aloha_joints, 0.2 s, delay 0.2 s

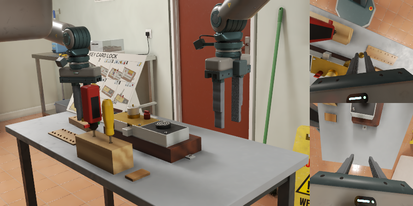R joints 93 41 -126 114 -103 58 -15, 517 -236 142, 0 1 -100, 100 1 0, 60. L joints 60 53 -100 134 -127 80 -64, 368 237 99, 0 0 -100, -51 86 0, 21. Torso joints 930. Base. Camera -209 -780 417, 64 73 -24, 74 -67 -5
[1.050, 0.921, -1.739, 2.335, -2.216, 1.394, -1.110, 0.16, 1.628, 0.724, -2.195, 1.988, -1.791, 1.013, -0.263, 0.47, 0.930, 0.000, 0.000, 0.000]

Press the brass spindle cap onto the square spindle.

[1.186, 0.752, -1.640, 2.170, -1.999, 1.463, -1.160, 0.09, 1.628, 0.725, -2.195, 1.990, -1.792, 1.013, -0.262, 0.47, 0.930, 0.000, 0.000, 0.000]
